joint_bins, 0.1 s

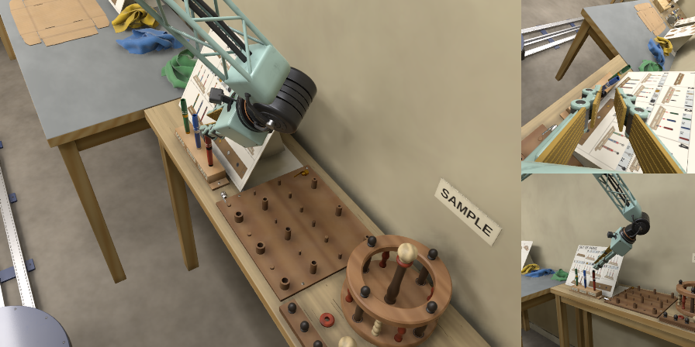R joints 25 48 92 43 76 -4, 771 -106 190, -8 76 -64, 74 48 48, 26. Torso joints 144. Camera 453 -895 869, 35 61 -71, 87 -49 0

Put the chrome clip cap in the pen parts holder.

122 121 134 119 112 120 38 128
